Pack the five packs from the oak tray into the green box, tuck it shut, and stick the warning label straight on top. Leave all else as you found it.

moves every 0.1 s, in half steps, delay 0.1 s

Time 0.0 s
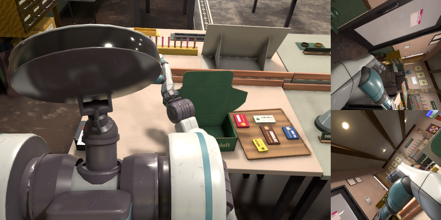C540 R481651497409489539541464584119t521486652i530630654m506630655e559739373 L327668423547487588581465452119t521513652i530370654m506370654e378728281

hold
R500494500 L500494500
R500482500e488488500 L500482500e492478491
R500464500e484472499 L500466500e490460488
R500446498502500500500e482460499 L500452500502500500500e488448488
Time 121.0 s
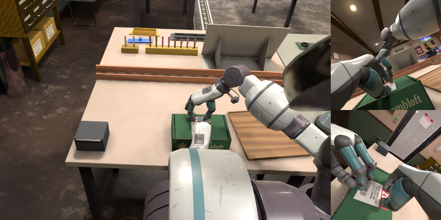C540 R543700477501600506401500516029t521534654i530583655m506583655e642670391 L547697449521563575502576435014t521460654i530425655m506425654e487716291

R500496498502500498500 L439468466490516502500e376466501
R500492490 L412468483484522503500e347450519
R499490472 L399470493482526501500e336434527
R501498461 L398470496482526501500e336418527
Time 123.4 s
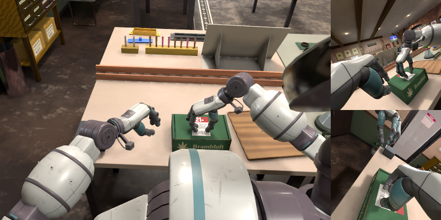C540 R544700461502600501401501516029t521533654i530583655m506583655e649675385 L495680438545582536465553423014t521460654i530425655m506425654e411665298

R529506505i500499500
R519516503
R509520503
R502516502
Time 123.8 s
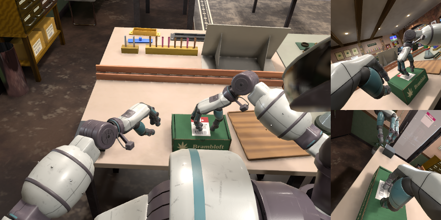C540 R549701462502600501401501516029t521533654i530583655m506583655e652676384 L495680438545582536465553423014t521460654i530425655m506425654e411665298

R500510500
R500506500
R500494502i500501500
R500484512i500502500
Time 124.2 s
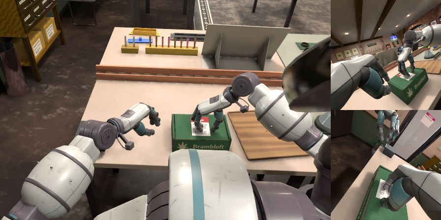C540 R549701462501600501401501516028t521533654i530582654m506583654e652676384 L495680438545582536465553423014t521460654i530425655m506425654e411665298

R500482535
R500490549i499500500
R500508545
R499516531i500499500
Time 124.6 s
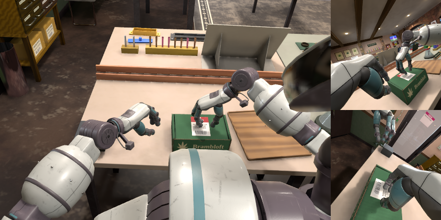C540 R549699469502600501401502516029t521533654i530583654m506583655e648672388 L495680438545582536465553423014t521460654i530425655m506425654e411665298

R500518514
R501514504
R500510498
hold
